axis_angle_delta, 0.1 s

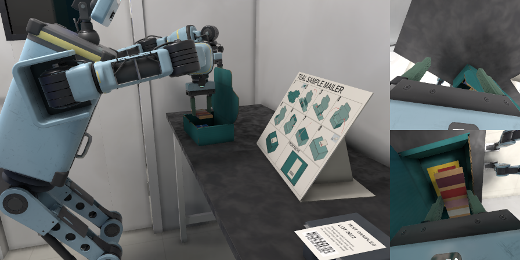R 513 56 935, 0 -1 -100, -100 -9 0, 54. L 621 290 1032, 1 0 -100, 43 -90 1, 110. Base. Camera 248 -1120 1235, 19 94 -30, 98 -21 -5

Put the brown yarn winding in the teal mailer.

right position: 0.9 0.4 -2.2; rotation: 0.06 -0.23 -0.97 0.5; gripper: 5.0
left position: 0.0 0.0 0.0
base: 0.0 0.0 0.0
